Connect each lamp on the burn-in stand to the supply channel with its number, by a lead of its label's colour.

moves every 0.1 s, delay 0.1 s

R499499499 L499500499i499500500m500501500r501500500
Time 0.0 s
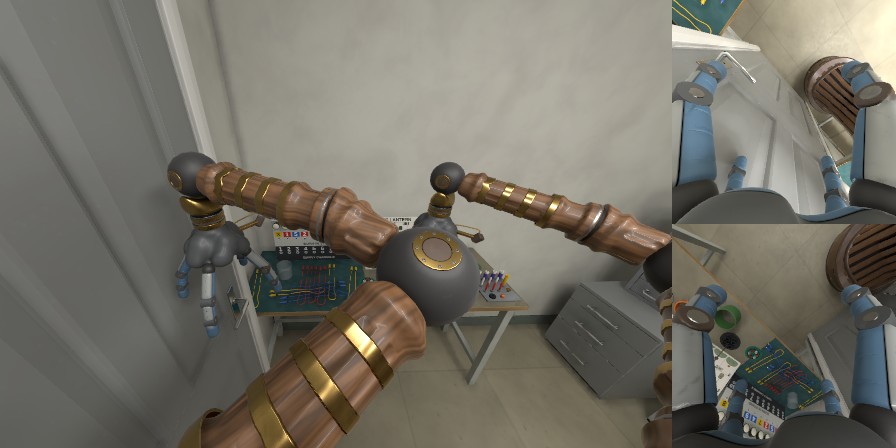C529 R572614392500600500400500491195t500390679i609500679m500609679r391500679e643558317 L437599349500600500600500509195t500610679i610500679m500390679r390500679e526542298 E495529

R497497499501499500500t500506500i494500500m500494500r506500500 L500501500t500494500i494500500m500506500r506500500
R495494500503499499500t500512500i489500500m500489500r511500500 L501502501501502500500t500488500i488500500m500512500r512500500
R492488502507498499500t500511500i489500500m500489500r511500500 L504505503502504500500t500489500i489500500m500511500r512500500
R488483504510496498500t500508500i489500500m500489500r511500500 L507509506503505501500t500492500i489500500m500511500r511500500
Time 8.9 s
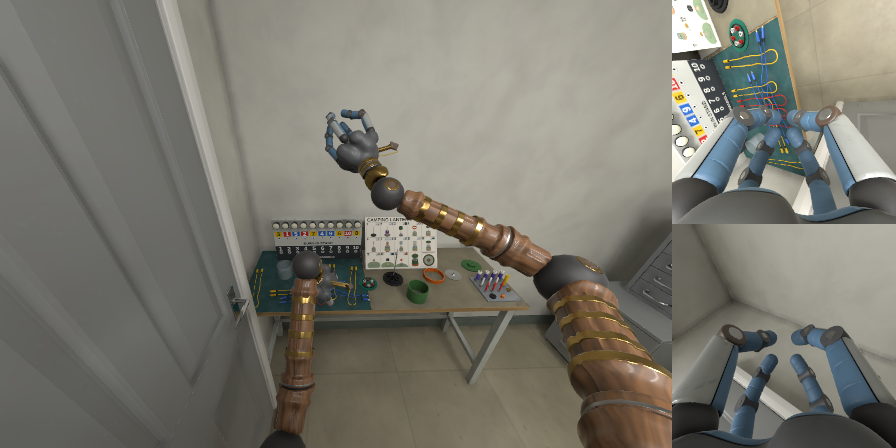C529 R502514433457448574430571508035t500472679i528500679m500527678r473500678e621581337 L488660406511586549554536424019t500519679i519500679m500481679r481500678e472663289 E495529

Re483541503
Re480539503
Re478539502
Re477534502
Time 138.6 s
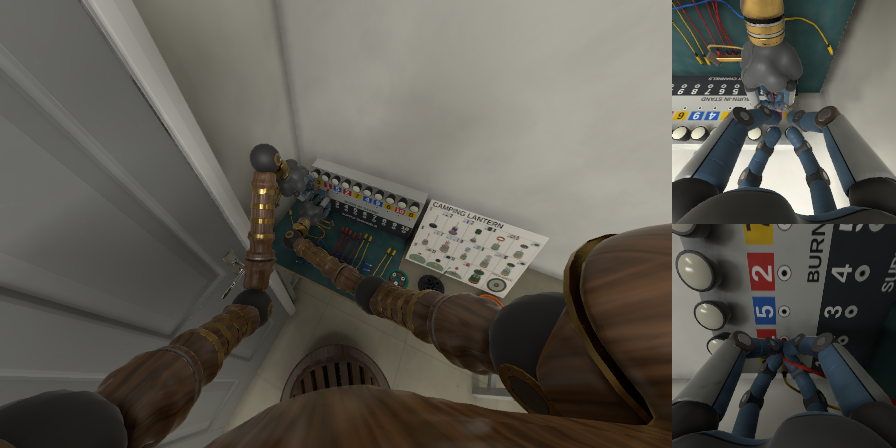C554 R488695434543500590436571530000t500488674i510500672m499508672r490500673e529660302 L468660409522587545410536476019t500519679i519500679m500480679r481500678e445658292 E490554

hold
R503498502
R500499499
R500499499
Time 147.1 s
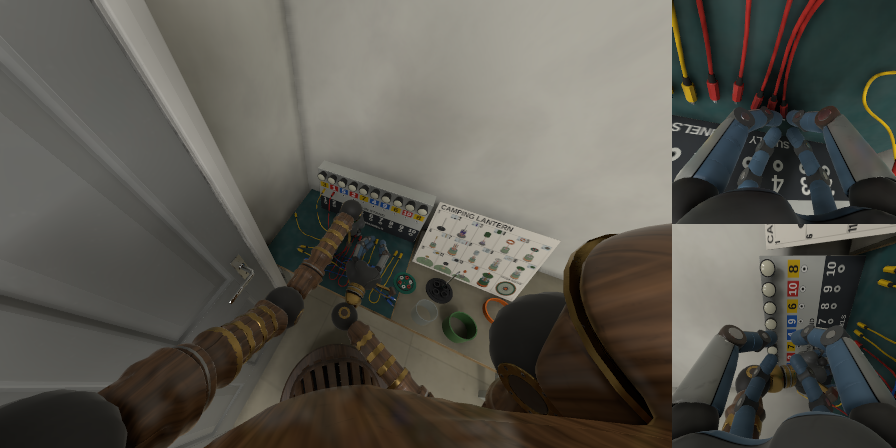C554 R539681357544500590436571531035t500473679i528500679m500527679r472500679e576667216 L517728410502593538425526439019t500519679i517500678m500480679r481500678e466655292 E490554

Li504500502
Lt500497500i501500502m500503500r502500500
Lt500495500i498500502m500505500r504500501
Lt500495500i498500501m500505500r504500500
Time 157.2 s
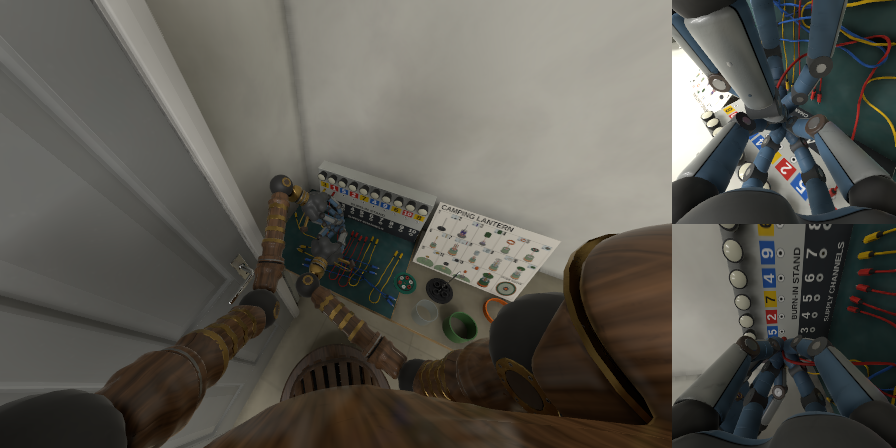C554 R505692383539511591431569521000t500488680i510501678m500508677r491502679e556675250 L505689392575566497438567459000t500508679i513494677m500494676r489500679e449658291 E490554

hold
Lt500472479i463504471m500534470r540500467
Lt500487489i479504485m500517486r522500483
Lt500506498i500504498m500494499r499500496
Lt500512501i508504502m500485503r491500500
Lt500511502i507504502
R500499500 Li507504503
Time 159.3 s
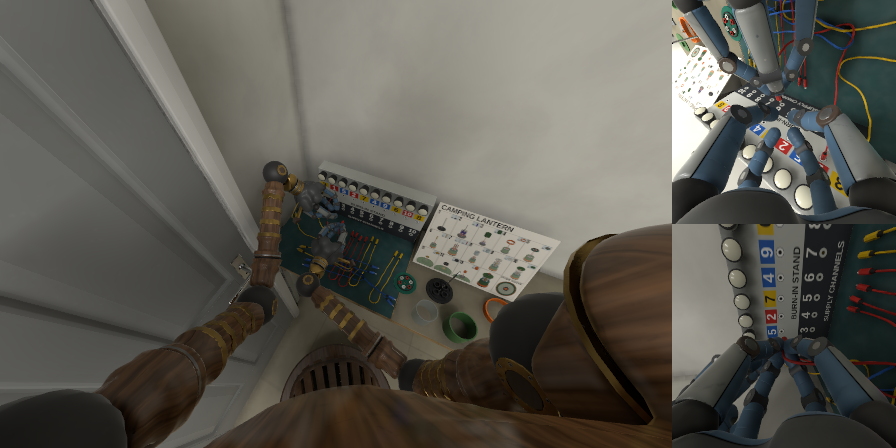C554 R505692383539512592431570520001t500488680i510501678m500508677r491503678e556675250 L495679397564577506429561464021t500520679i523501680m500480679r480500679e447657293 E490554

R498499501 L476491509509497514500
R494499504 L476491509509497514500
R488500508 L476491510510498514500t500499500i499500500m500501500r501500500
R481501513 L476491510510498514500
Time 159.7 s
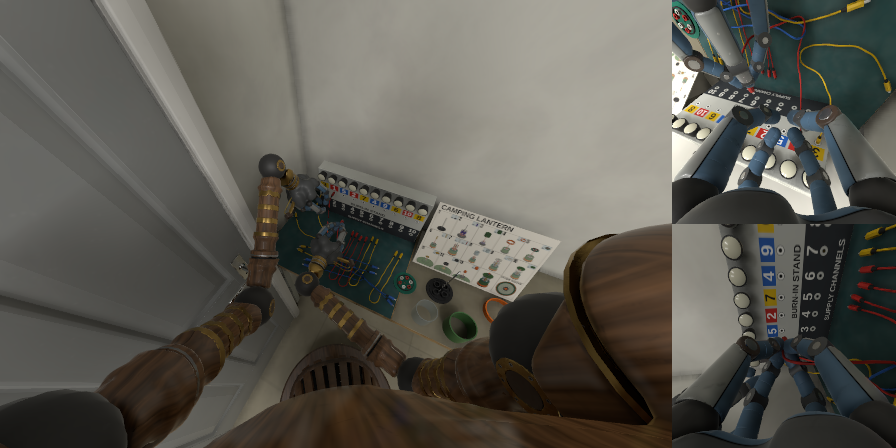C554 R504692385539511592431569520001t500488680i510501678m500508677r491503678e555675252 L484676402546587520419550470020t500520679i521500679m500480679r480500679e445657293 E490554

R474500518499500500500 L477492509510498514500
R469500523 L479493508509498513500
R468503525 L483494506507498510500
R470508525 L488495504505498507500
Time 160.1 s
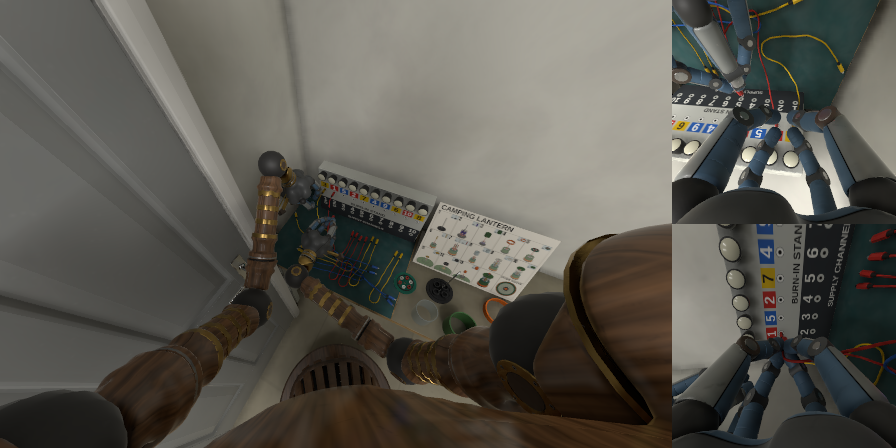C554 R493692393539512591431570520001t500488680i510501678m500508677r491503678e548674265 L473673407527590534411536474019t500519679i520500679m500481679r481500679e444658292 E490554

R475513525t500519488i478499485m500479485r523497484 L493497502503499505500
R480519525499499500500t500518489i479499486m500481487r522497485 L498498500
R484526525t500519488i478499485m500479485r523497484
R488530524
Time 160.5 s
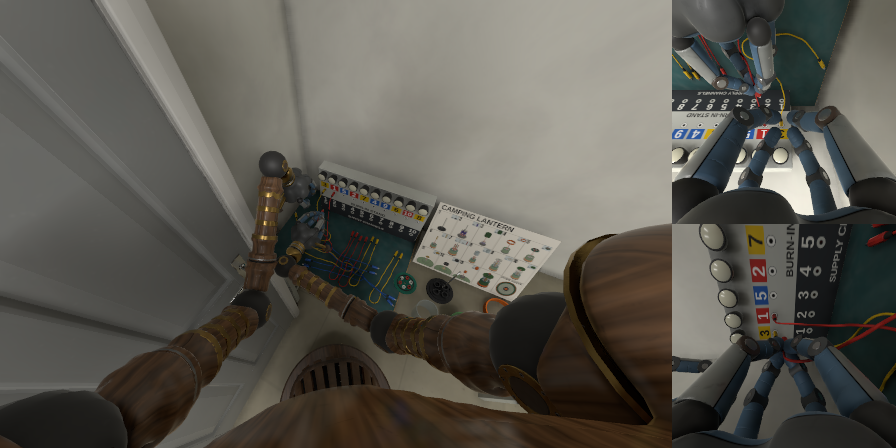C554 R482698404539511591432570521001t500488680i510501678m500508677r491503678e538670282 L469672408519590539408531474019t500519679i520500679m500481679r481500679e443659291 E490554

R493530524t500521487i475499483m500476483r526497481
R496528525t500523485i472499480m500474481r529497479
R501522525t500518489i479499486m500481487r522497485
R505517524
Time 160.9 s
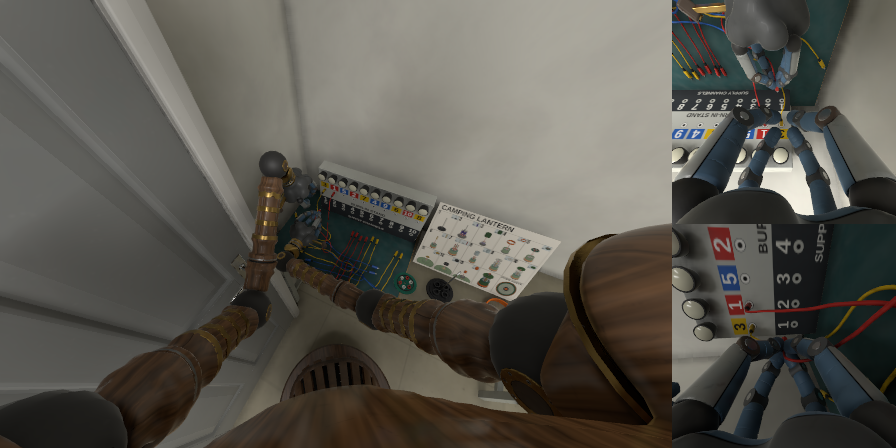C554 R478712415539511591432570521000t500488680i510501678m500508677r491503678e528663295 L469672408519590539408531474019t500519679i520500679m500481679r481500679e443659291 E490554

R508512522
R509507519
R508504514499500500500
R506502510
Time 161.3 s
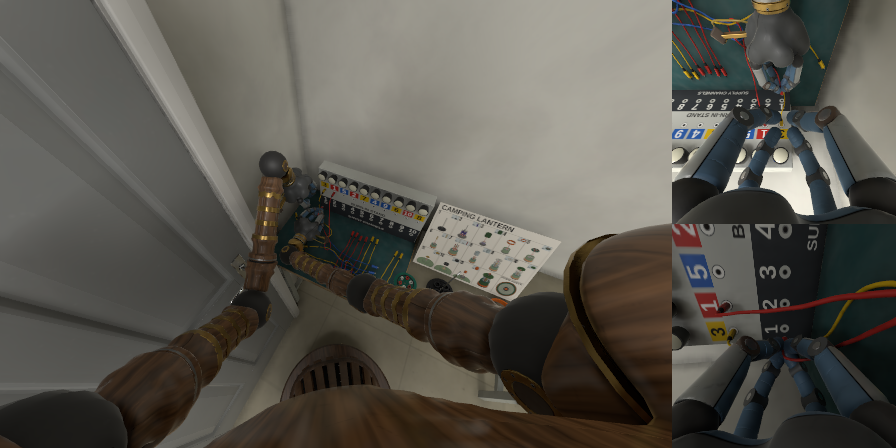C554 R480718426539512592432570520001t500488680i510501678m500508677r491503678e523657303 L469672408519590539408531474019t500519679i520500679m500481679r481500679e444659290 E490554

R504500505
hold
hold
hold
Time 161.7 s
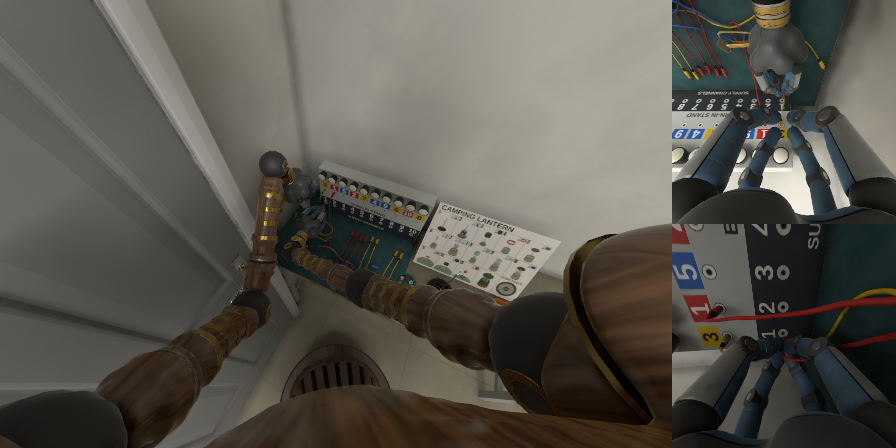C554 R482719429539512591432570520001t500488680i510501678m500508677r491503678e522656305 L469672408519590539408531474019t500519679i520500679m500481679r481500679e443659290 E490554

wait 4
R501499499
hold
R501498501
R503498503
R504498505500501500500
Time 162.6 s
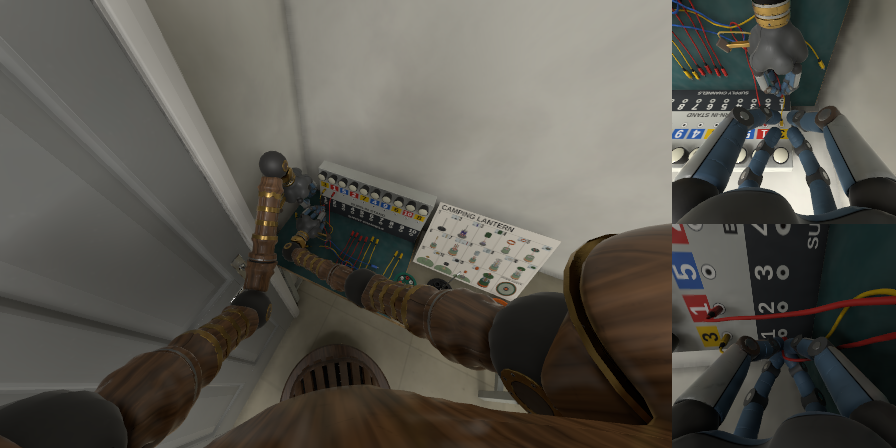C554 R482719429539512591432570520001t500488680i510501678m500508677r491503678e521655305 L469671408519590539408531474019t500519679i520500679m500481679r481500679e443659290 E490554

R504498506
R504499506
R504500505
R504500505t500519488i477499485m500479485r523497484
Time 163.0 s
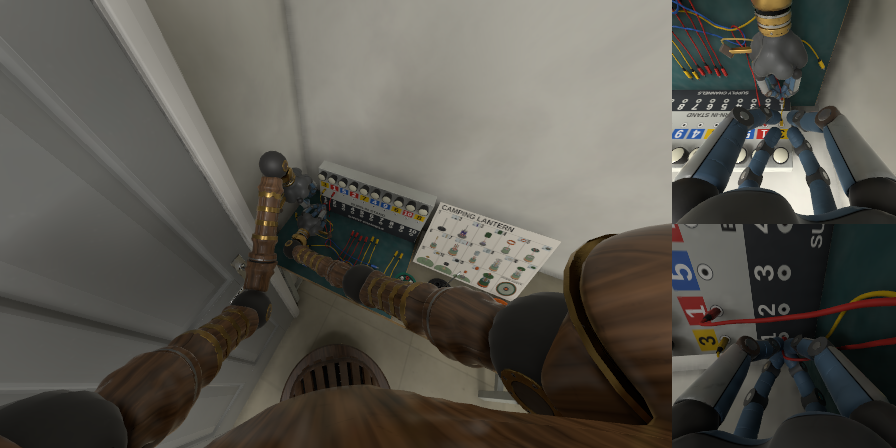C554 R483719432539512591432571520001t500488680i510501678m500508677r491503678e520653308 L469672408519590539408531474019t500519679i520500679m500481679r481500679e444659290 E490554

R505501507t500521487i475499483m500476483r526497482
R506501509t500523485i472499480m500474481r529497479
R507500510t500524484i471499478m500472479r530497477
R507499510
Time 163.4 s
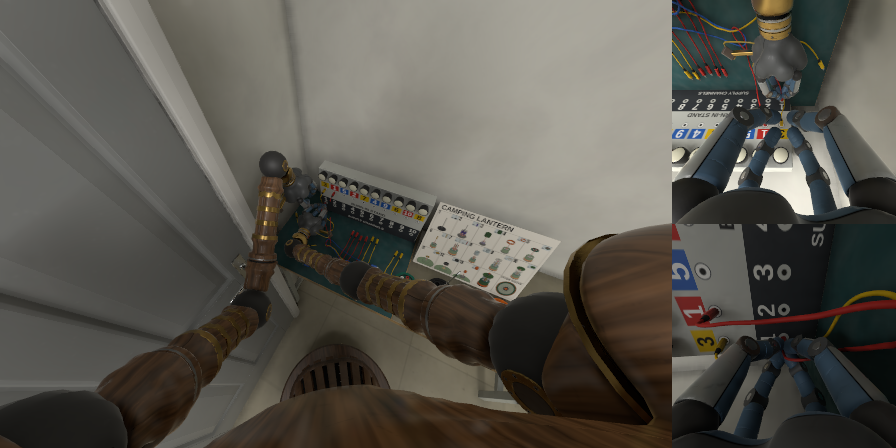C554 R484719434540511591432571521000t500488679i510502678m500508677r492503678e518652311 L469671409519590539409531474019t500519679i520500679m500481679r481500679e444659291 E490554

Ri471498479r530497478
hold
hold
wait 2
R503499504
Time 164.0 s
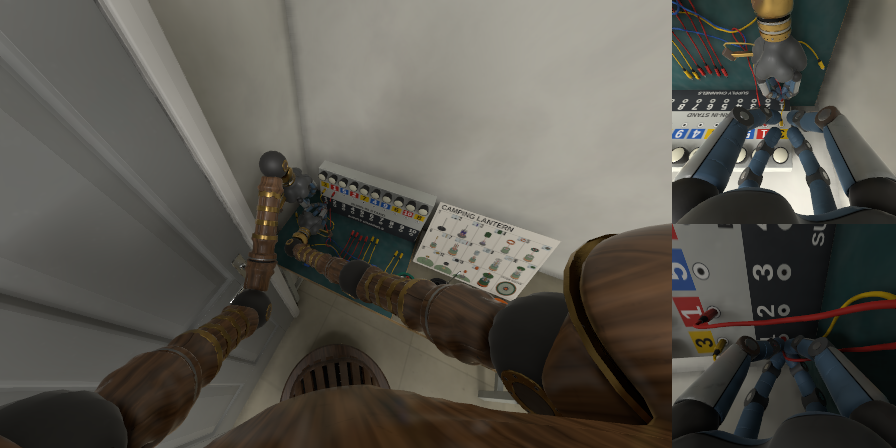C554 R484719435540512591432571520000t500489679i510502677m502508677r492504678e518651311 L469671409519590539409531474019t500519679i520500679m500481679r481500679e444659292 E490554

R501499500
R500499499
R501499499t500523485m498472479r529496478
R501498499t500515489i480498486m498482486r520496485
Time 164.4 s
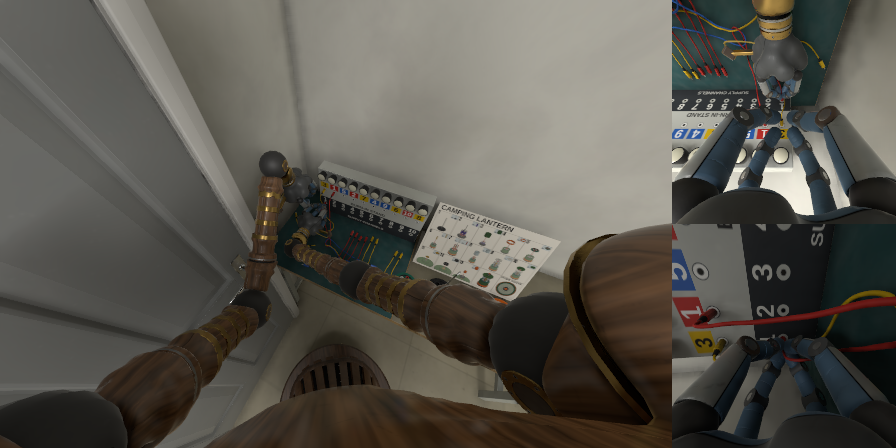C554 R483719433540512591432571521000t500489679i510502678m502508677r492504678e517651310 L469672408519590539408531474019t500519679i520500679m500481679r481500679e443659291 E490554

Rt500500496i498498496m498500496r501496496
Rt500490500i511498501m498513501r487496501
Rt500489501i513498502m499515503r485496502
Rt500490502i513499503m500514504r486498503
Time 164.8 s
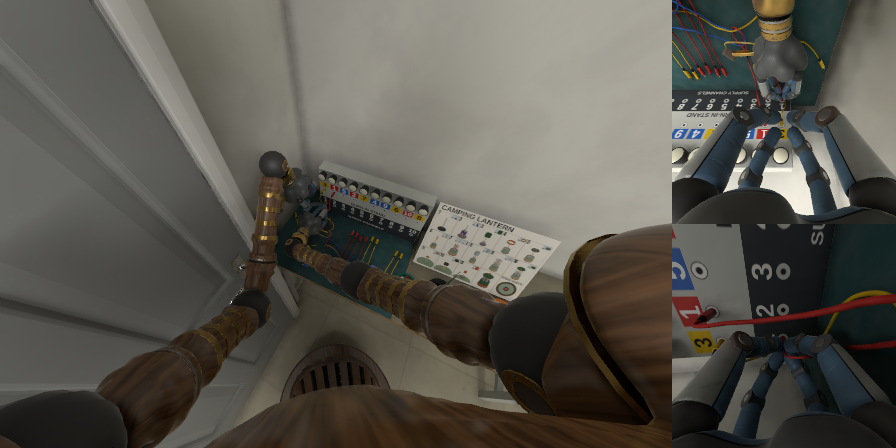C554 R483719433540512591432571520013t500482678i515500677m500515676r486501677e518652309 L469672408519590539408531474019t500519679i520500679m500481679r481500679e444659290 E490554

Rt500497501i510500502m500506502r494500502
R501499498m500501501
Rm500499500
Ri501500500
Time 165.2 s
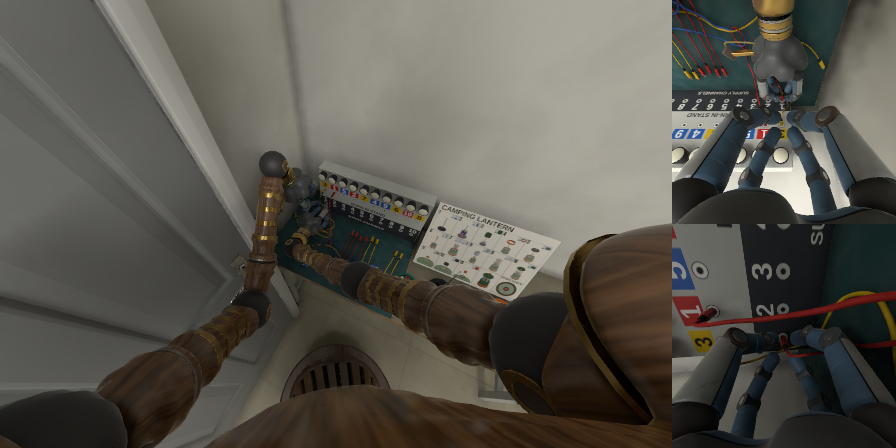C554 R483719433540512591432571520027t500477679i527500680m500524679r477500679e518652309 L469671408519590539408531474019t500519679i520500679m500481679r481500679e443659290 E490554

R501498498
R499497494i499500499
R497496490i498500499
R494493483i497500500
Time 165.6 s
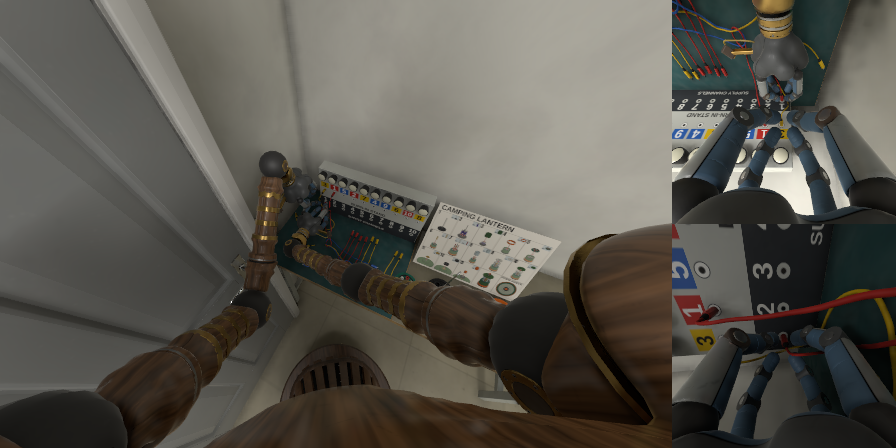C554 R483719432539512591432571520027t500477680i526500679m500523679r477500679e519653308 L469672408519590539408531474019t500519679i520500679m500481679r481500679e444659290 E490554

R491490479i497500500r500500499
R492490480
R494490484t500499500i500501500m500501500r499500500
R498490487501500500500t500499499i501500500
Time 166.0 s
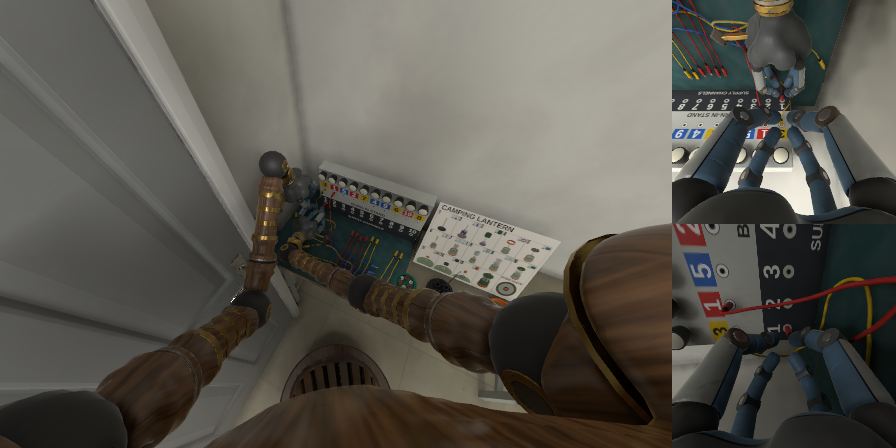C554 R479715424539513591432570520027t500477680i523500679m500523679r477500679e523658302 L469671408519590539408531474019t500519679i520500679m500481679r481500679e443659290 E490554

R501489487502500499500t500498499i502500500m500502500r498500500
R503483481503501499500r498500500
R504477473503501499500t500498500i502500500m500502499r497500500
R505471466504501498500t500498500i502500500
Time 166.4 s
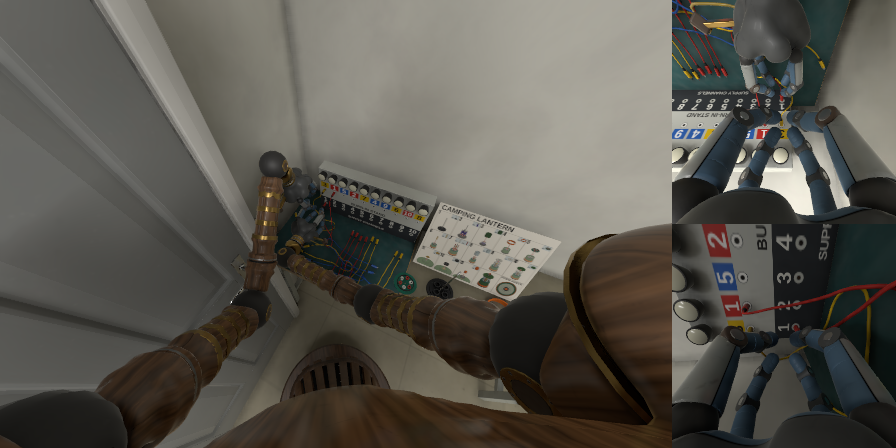C554 R479709417540510591433571522031t500475679i525500679m500525679r475500679e528662296 L469672408519590539409531474019t500519679i520500679m500481679r481500679e444659290 E490554

R506467462505502498500t500498500i503500500m500502500r498500500
R507466460505502498500i502500500
R508467461505502498500r499500500
R514471462505502498500
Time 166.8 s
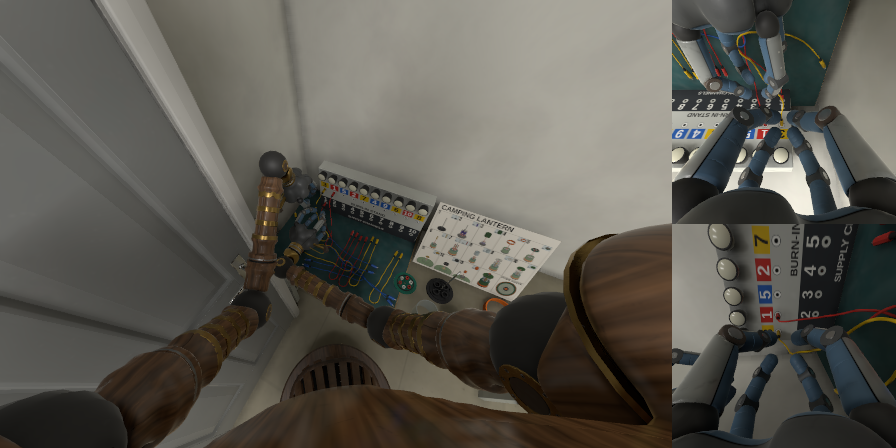C554 R482695401541505591434571526035t500473679i528500679m500527679r473500679e537669283 L469671408519590539408531474019t500519679i520500679m500481679r481500679e443659291 E490554

R521477464504502498500 L502499499
R529483466 L507501499
R536488469 L514502498
R542492470502501499500 L523504497
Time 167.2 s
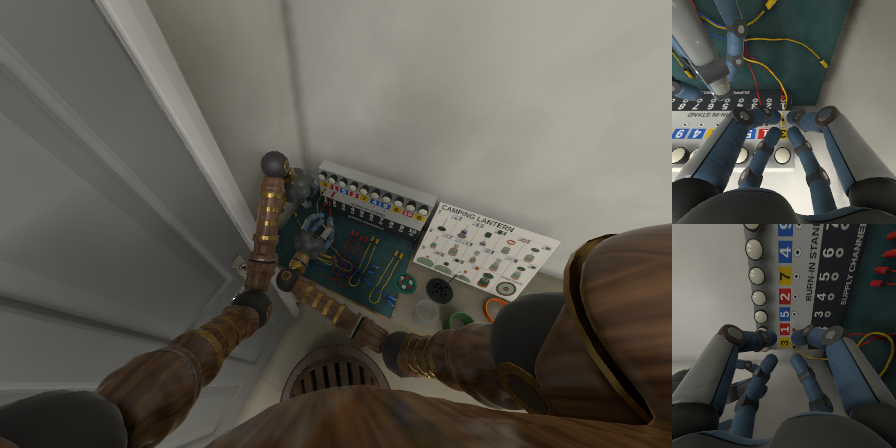C554 R492686386543502590436571529035t500473679i528500679m500527679r473500679e547674267 L471672408520590539409531474019t500519679i520500679m500481679r481500679e444659291 E490554

R545495471 L532507497499499501500
R546496471 L541509496
R546496471 L547510496499499501500
R545496471 L550511496
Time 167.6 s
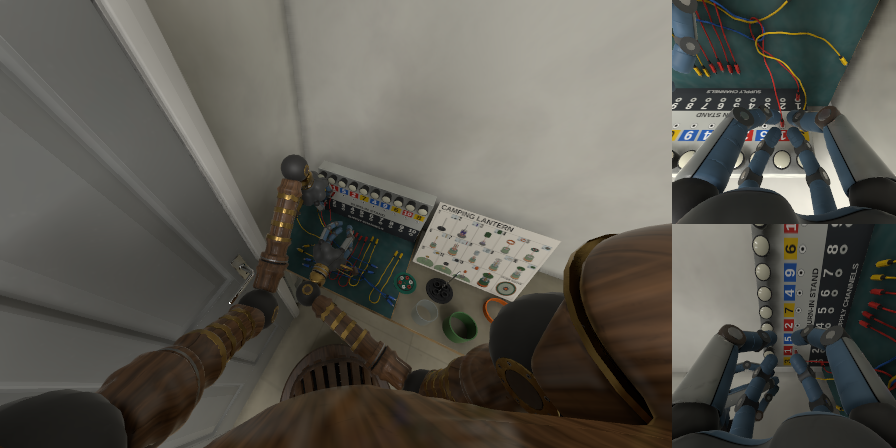C554 R512683373543501590436571530035t500473679i528500679m500527679r473500679e558675244 L486676408518591538409530473019t500519679i520500679m500481679r481500679e448658291 E490554

R544496472 L550511496499499500500
R539496475 L549511495499499500500
R532497479 L546512495499500501500
R523498485 L540517496499500501500
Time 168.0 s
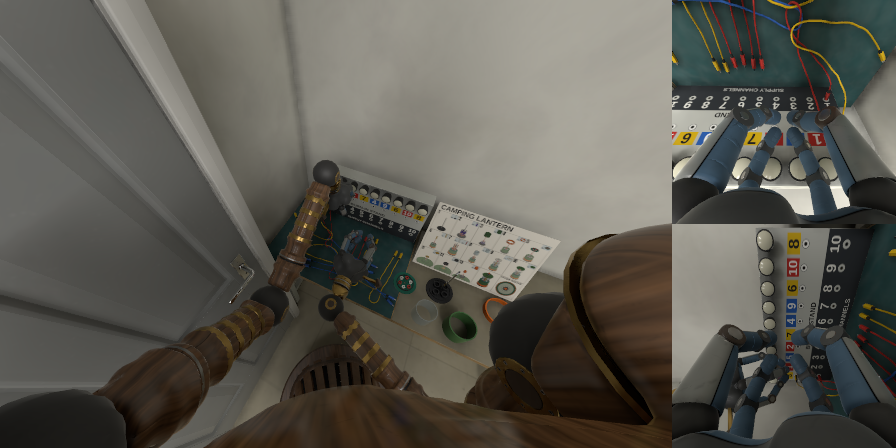C554 R530681362543501590436571530035t500473679i528500679m500527679r473500679e568671224 L508681406516592536409528471019t500519679i520500679m500481679r481500679e455656293 E490554

R514498490 L532523497
R506499495 L521530498e511501495
L512536498500499499500
R499499499 L505541498
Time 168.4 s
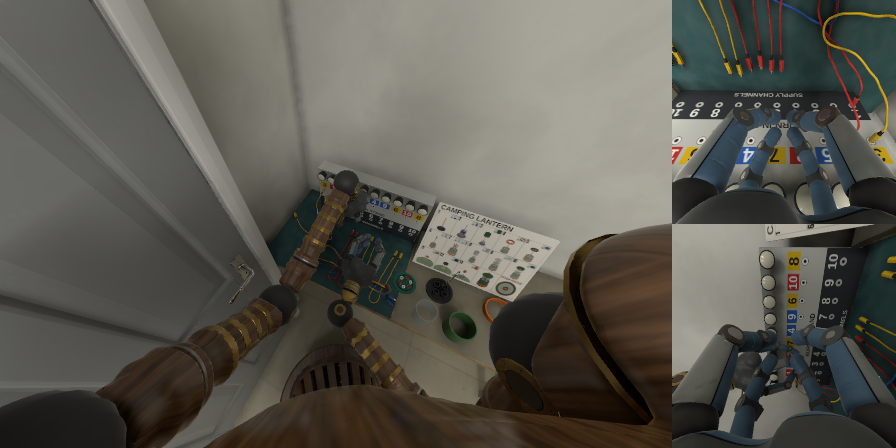C554 R535681359543500590436571530035t500473679i528500679m500527679r473500679e571668217 L521693406515593535408526470019t500519679i520500679m500481679r481500679e461655293 E490554

L500543499
L498540499500500500500
L498533499
L498523499
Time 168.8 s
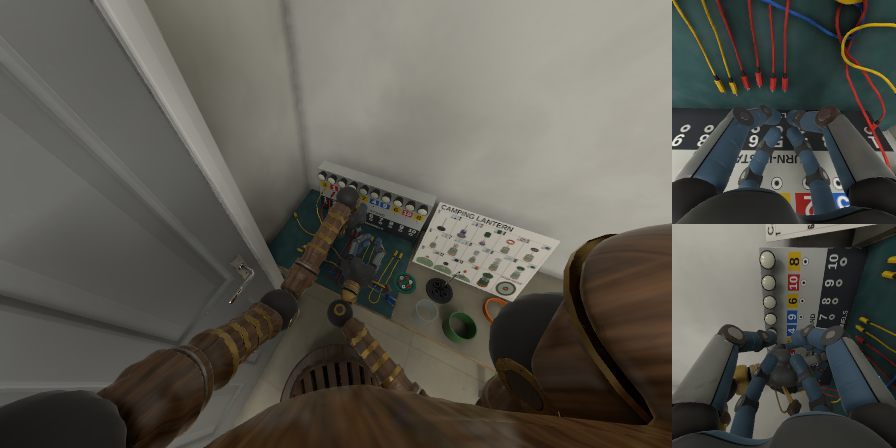C554 R535681359544500590437571531035t500473679i528500679m500527679r473500679e572668217 L522711406515593534409526469019t500519679i520500679m500481679r481500679e462656291 E490554

L498514498
L498506499
hold
L499499499
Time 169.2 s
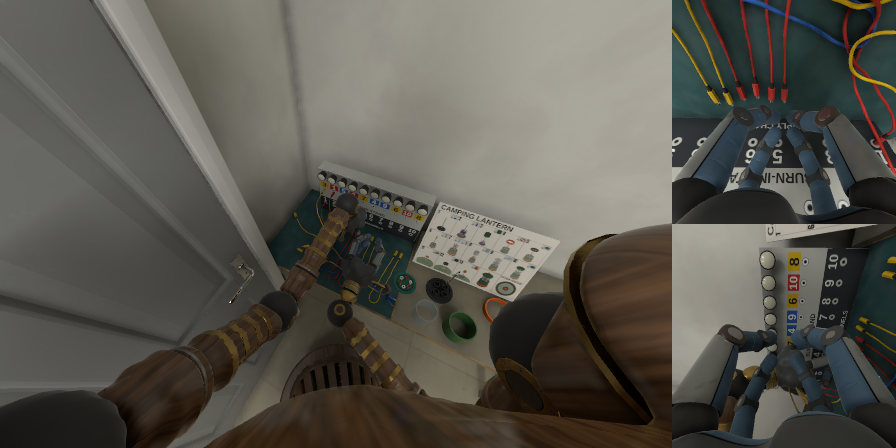C554 R535681359544500590437571531035t500473679i528500679m500527679r473500679e571668217 L522717406515593534409526469019t500519679i520500679m500481679r481500679e461657290 E490554

hold
hold
hold
R499499498
R498499498 L498498499
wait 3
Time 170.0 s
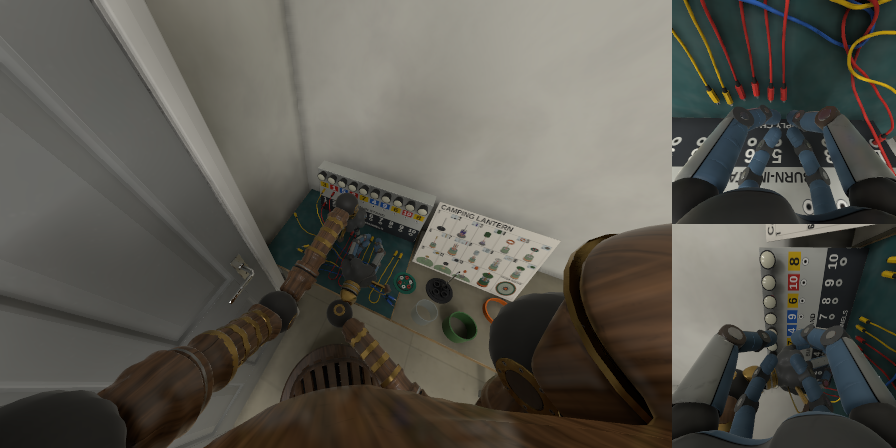C554 R535681359544500590437571531035t500473679i528500679m500527679r473500679e571668217 L521717406515593534409526469019t500519679i520500679m500481679r481500679e461657290 E490554

L500504499
L500510500
L501516501
L501519502
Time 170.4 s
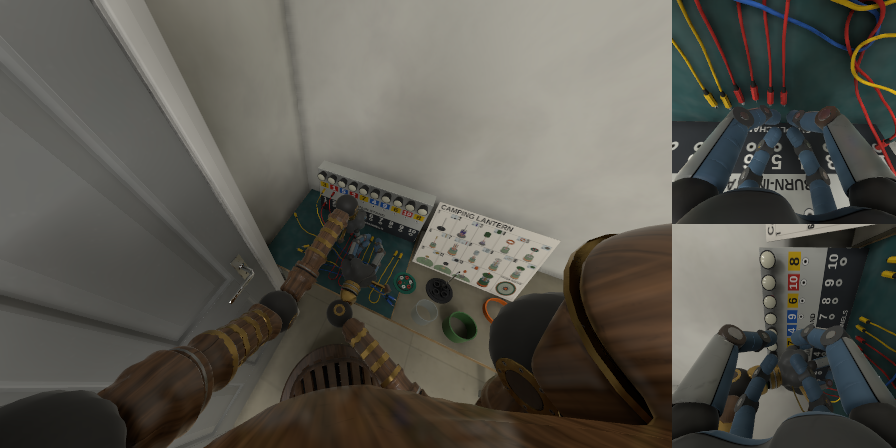C554 R535681359544500590437571531035t500473679i528500679m500527679r473500679e571668217 L522720406515593534409526469019t500519679i520500679m500481679r481500679e461657290 E490554

L501518501500501500500
L500514501
L500509500
L499505498
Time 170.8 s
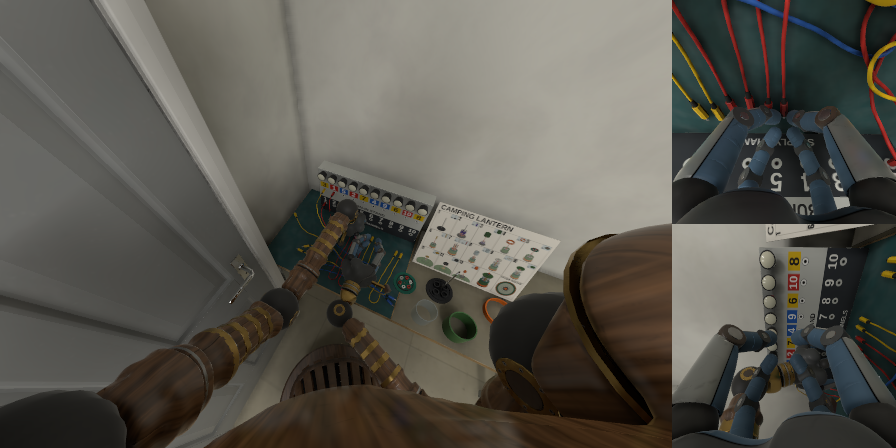C554 R535681359544500590437571531035t500473679i528500679m500527679r473500679e571668217 L522728407515593534408526470019t500519679i519500679m500481679r481500679e462656291 E490554

L499502498
hold
hold
Lt500497500i500500502m500503500r503500500
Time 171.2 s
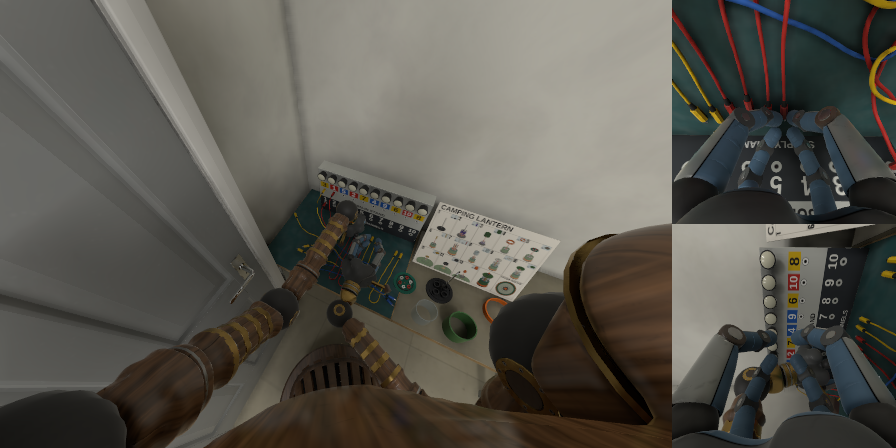C554 R535681359544500590437571531035t500473679i528500679m500527679r473500679e571668217 L522729407516593534408526470019t500519679i516500678m500481679r481500679e462656292 E490554

Lt500495500i498500501m500505500r505500500
Lt500495500i497500501m500506500
Lt500495500i495500500m500506500r505500500
Lt500494500i495501500m500506500r505500500
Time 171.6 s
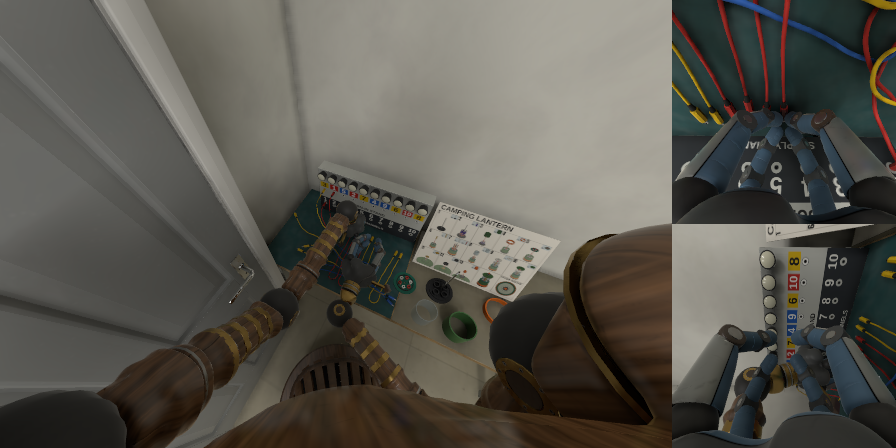C554 R535681359544500590437571531035t500473679i528500679m500527679r473500679e571668217 L522729407515593534408526470010t500515679i515499679m500486679r485500679e462656291 E490554

Lt500494499i493501499m500506499r505500500
Lt500493499i492501499m500507499r506500500
Li493502498m500504498r505500499
Lt500484491i477502486m500522487r521500487
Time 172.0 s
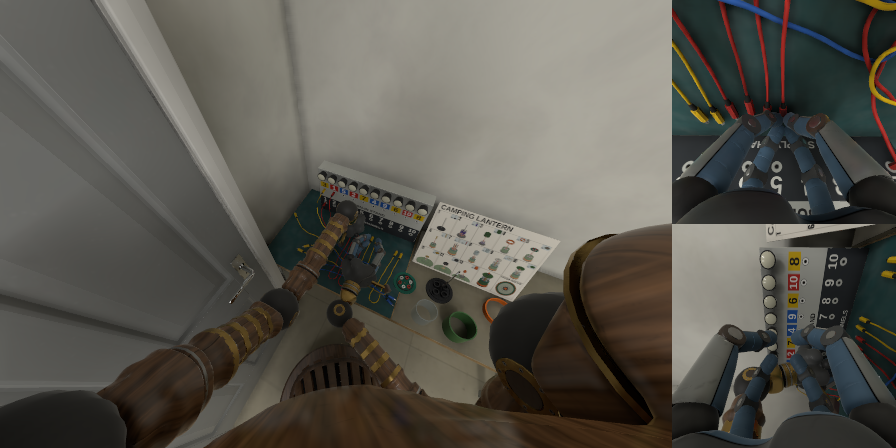C554 R535681359544500590437571531035t500473679i528500679m500527679r473500679e571668217 L522728407515593534408526470003t500512681i514498682m500489681r488500681e462656292 E490554

Lt500471481i460502471m500539472r538500472
Lt500464473i450502457m500548458r547500459
hold
hold
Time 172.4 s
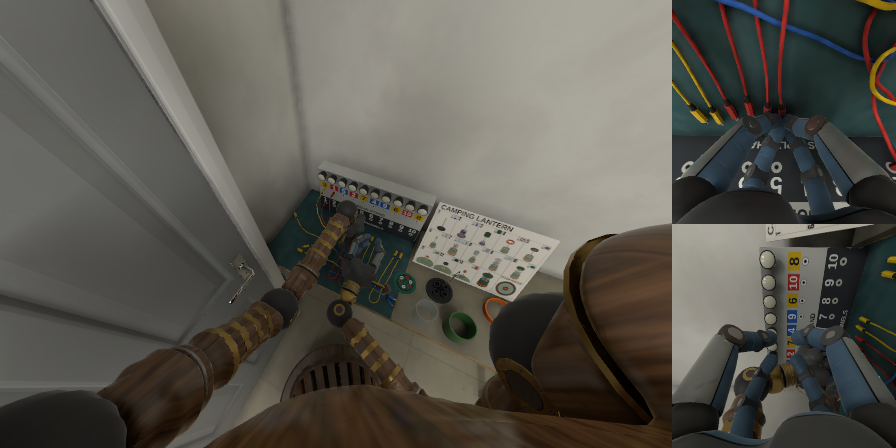C554 R535681359544500590437571531035t500473679i528500679m500527679r473500679e571668217 L522729407515593534408526470000t500509680i512496681m500492679r490501680e462656291 E490554

Lt500469477i455504462m500542464r543499464
L500498499t500472480i459504468m500538470r538499470
L499494498t500478485i467504476m500531478r531499478
L498488497500500499500t500482489i473504482m500525484r525499484
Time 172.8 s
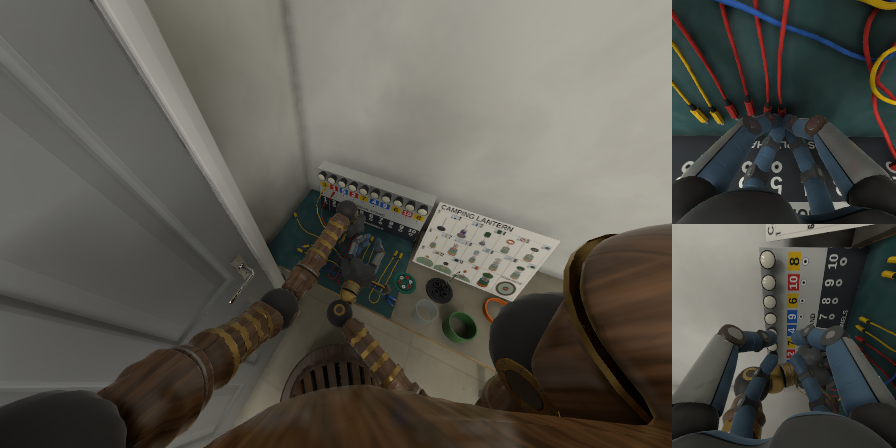C554 R535681359544500590437571531035t500473679i528500679m500527679r473500679e571668217 L522728407515593534408526470000t500509680i512497681m500492679r490501680e462656291 E490554

L495483495499500498500
L491477492498500496500
L486471489497500493500t500480487i470503480m500527481r528499481
R497499499 L482468486495500490500t500477485i466503476m500532477r532499477
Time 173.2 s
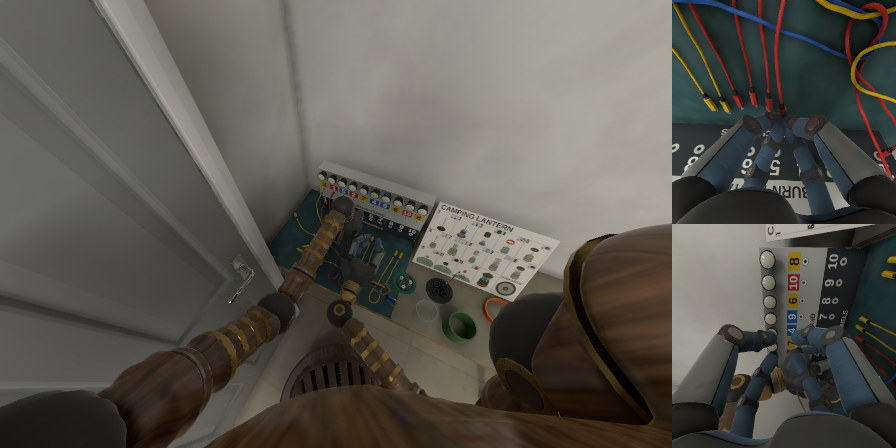C554 R535681359544500590437571531035t500473679i528500679m500527679r473500679e571668217 L520720404520593532410530469000t500509680i512497681m500492680r489501680e460658289 E490554

R492500500 L478467484493500487500t500474482i462503471m500536473r536499473
R485502502 L478469484492500484500t500471479i458503466m500539468r540499468
R477503504500499500500 L480471486491501484500t500468477i454503462m500543464r543499464
R470503506 L485475487491501484500t500466474i451503457m500546459r546499459
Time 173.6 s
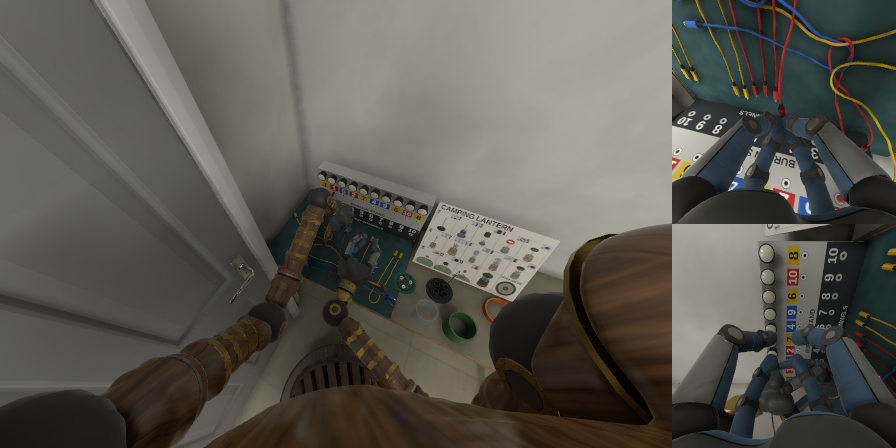C554 R530682360543500590437571531035t500473679i528500679m500527679r473500679e570669219 L512706398538589524417545466000t500509680i512496681m500492680r490501680e453662284 E490554

R463505507500499500500 L489478490491500483500
R459505509500499500500 L491480491491500483500
R457505509500499500500 L492481491491501483500
R461505508500498500500 L493482492492501485500
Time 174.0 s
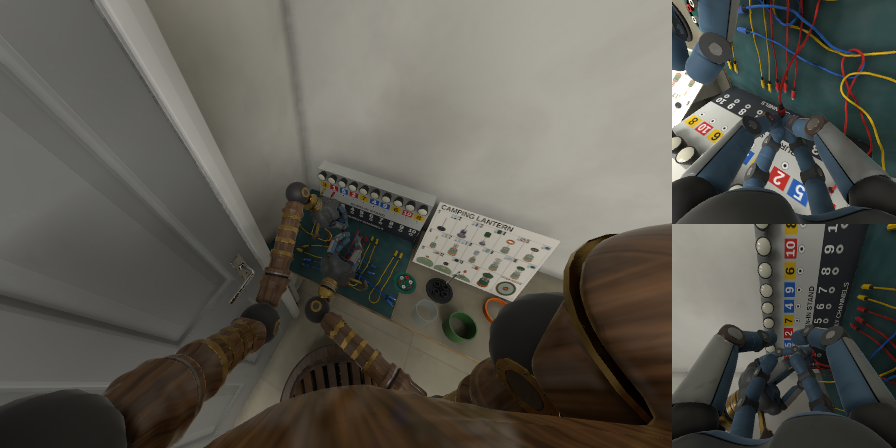C554 R514684363542499591436571530035t500473679i528500679m500527679r473500679e564673231 L508696393559579513430559459000t500509680i512496681m500493679r490501680e449663283 E490554

R468504506 L493484493493501487500
R476503504 L495488494494500489500
R483501502 L498491495496500492500
R490500501 L499494497498500496500
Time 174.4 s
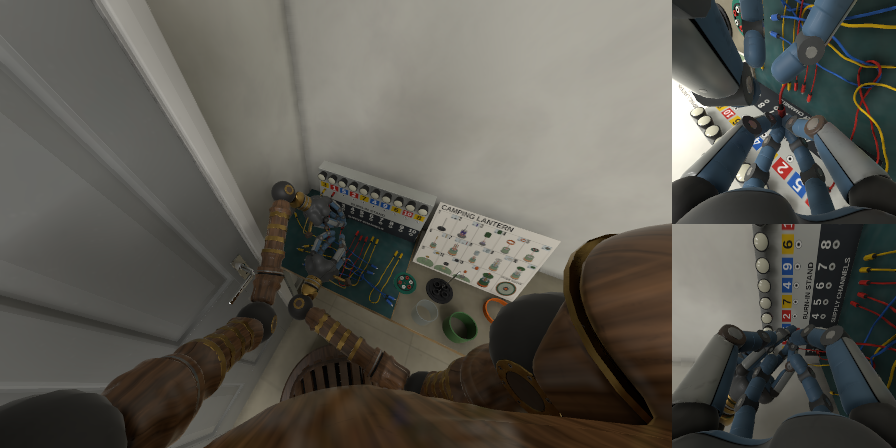C554 R501686366541499591436571529035t500473679i528500679m500527679r473500679e558675243 L506690390573568506442567453000t500509680i512496681m500493679r490501680e447663284 E490554

hold
hold
hold
hold
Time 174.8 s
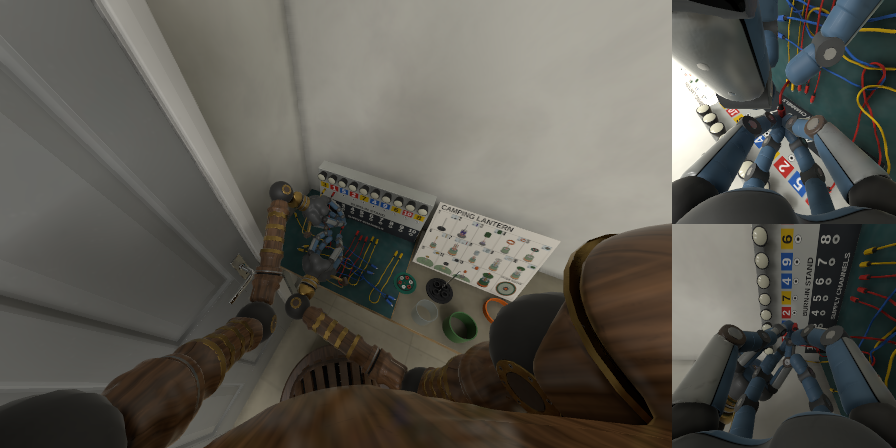C554 R499686366541500591436571529035t500473679i528500679m500527679r473500679e557675246 L506689389575566505443567453000t500509680i512496681m500493679r490501680e447663284 E490554

hold
R501500499 L501500499
hold
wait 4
R503500504498498501500
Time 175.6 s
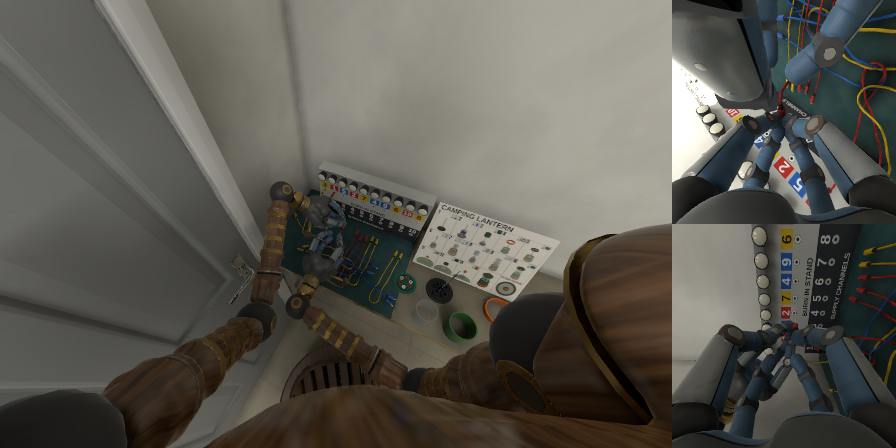C554 R499686366541500591436571529035t500473679i528500679m500527679r473500679e557675245 L506689390575567505443567453000t500509680i512496681m500493679r490501680e447663284 E490554

R507501509496497502500
R511501514495496502500
R512503517495495503500m500499500
R511505518496496502500t500504498i493500497m500493497r507500497
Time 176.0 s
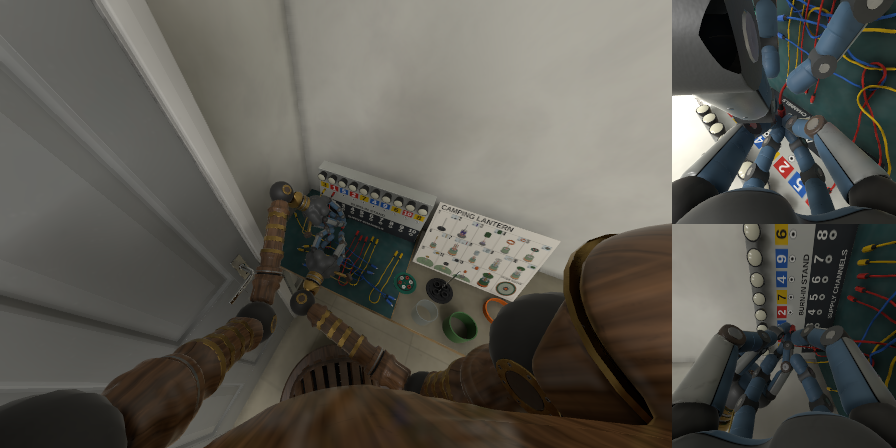C554 R502687371537505593433571523035t500473679i528500679m500527679r473500679e559675243 L506689389575566505443567453000t500509680i512496681m500493679r490501680e447663284 E490554

R509508516498498501500t500502500i498500500m500498500r502500500
R506507513t500501500i497500499m500497499r502500499
R505505511t500508496i488500494m500488494r512500494
R504504508t500502501i499500501m500499501r501500501
